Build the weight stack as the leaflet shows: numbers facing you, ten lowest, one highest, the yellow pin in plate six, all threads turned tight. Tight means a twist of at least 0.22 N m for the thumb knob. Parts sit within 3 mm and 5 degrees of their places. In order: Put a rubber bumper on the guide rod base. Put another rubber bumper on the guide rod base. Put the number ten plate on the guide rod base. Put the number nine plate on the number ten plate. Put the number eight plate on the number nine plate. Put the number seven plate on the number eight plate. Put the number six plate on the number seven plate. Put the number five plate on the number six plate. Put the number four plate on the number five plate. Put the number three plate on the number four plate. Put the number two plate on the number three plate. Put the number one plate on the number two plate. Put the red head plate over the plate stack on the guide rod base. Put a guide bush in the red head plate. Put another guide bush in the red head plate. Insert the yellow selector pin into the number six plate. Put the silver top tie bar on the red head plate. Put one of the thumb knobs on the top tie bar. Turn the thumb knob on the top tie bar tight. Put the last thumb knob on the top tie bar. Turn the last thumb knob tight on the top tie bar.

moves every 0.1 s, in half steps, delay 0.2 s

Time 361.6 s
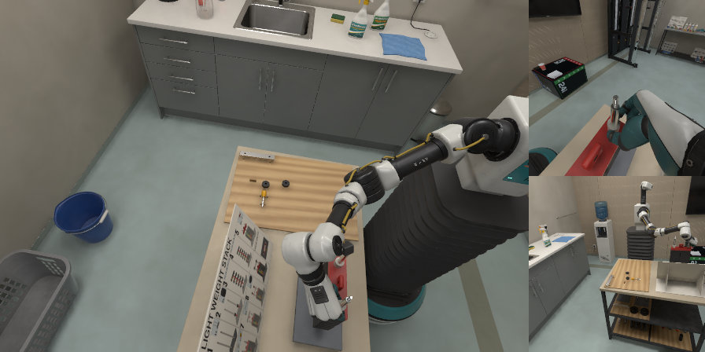C553 R563695290553585506510500401010t515528624i516562626m507545562r490543556l478542551e587666369

hold
R504496501
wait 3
Rt502513497
hold
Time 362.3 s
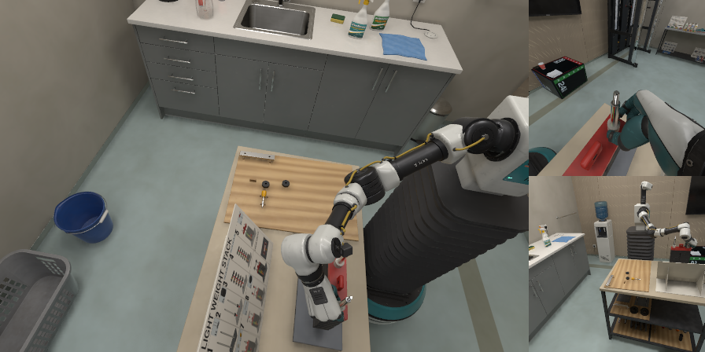C553 R563696290553585506510500401012t515527624i515563626m507545562r490543556l478542551e587666369

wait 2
Rt501509498i501492498
Rt500503499i500498499
Rt500499500i500501500
Rt500497500i500503500
Rt500495500i500506500m500500501
Rt500489500i500512500m500500502r500498504l500498504
Rt500489500i500509500m500498507r500499504l500499503
Rt500491500m500498508r500498507l501498504
Rt499495499m500499507l501499504
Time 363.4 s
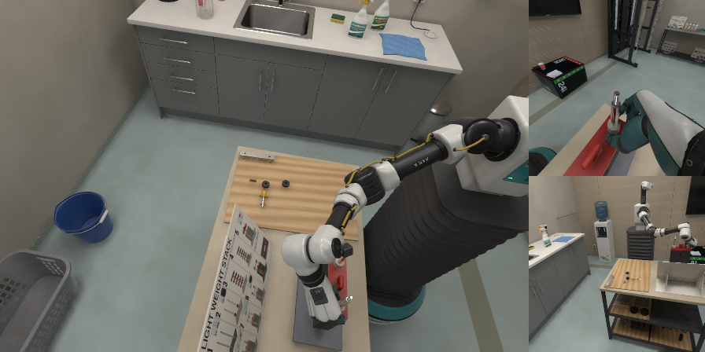C553 R563696290553585506510500401024t515520625i516572626m507545564r490541558l478540553e588666369

Rm499501505r500499505l501499504
R501492501t499501500r500500502l500500503
R493482502t500505501r500500502
R486466500t500506501i499499500m500500501
